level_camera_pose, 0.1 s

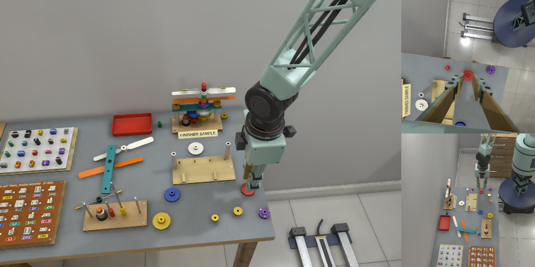R 150 815 492, -1 100 0, 9 0 -100, 29. Base. Camera 879, 0 78 63, 100 -1 0
R537704373499600500509500400029 B500500500

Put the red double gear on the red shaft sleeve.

R537704373500600500509500400029
